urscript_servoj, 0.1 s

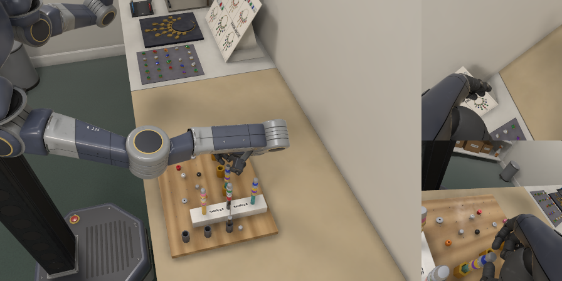R joints 15 80 -83 14 111 -107 -124, 574 -208 150, -4 0 -100, -59 81 3, 11, tips 18 29 106, 18 65 108, 6 43 74, -10 40 66, -21 39 59. L joints 47 76 -28 93 52 -116 13, 505 339 416, 0 0 -100, -100 0 0, 96, tips 15 12 123, 21 -106 124, 4 -106 125, -13 -107 122, -28 -104 102. Torso joints 627. Base. Camera 390 -814 974, 15 65 -74, 97 -23 -1
servoj([0.2611, 1.3989, -1.4460, 0.2375, 1.9350, -1.8616, -2.1704]) # right
rq_move(227) # right
set_thumb([0.018, 0.029, 0.106]) # right
set_index([0.018, 0.065, 0.108]) # right
set_middle([0.006, 0.043, 0.074]) # right
set_ring([-0.010, 0.040, 0.066]) # right
set_little([-0.021, 0.039, 0.059]) # right
servoj([0.8245, 1.3342, -0.4805, 1.6277, 0.8992, -2.0164, 0.2250]) # left
rq_move(0) # left
set_thumb([0.015, 0.012, 0.123]) # left
set_index([0.021, -0.106, 0.124]) # left
set_middle([0.004, -0.106, 0.125]) # left
set_ring([-0.013, -0.107, 0.122]) # left
set_little([-0.028, -0.104, 0.102]) # left
set_torso([0.627])
set_base([0.000, 0.000, 0.0000])

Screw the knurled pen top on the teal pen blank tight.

servoj([0.2615, 1.3993, -1.4466, 0.2390, 1.9345, -1.8605, -2.1688]) # right
rq_move(246) # right
set_thumb([0.018, 0.034, 0.106]) # right
set_index([0.018, 0.060, 0.108]) # right
set_middle([0.006, 0.044, 0.074]) # right
set_base([0.000, 0.000, 0.0003])
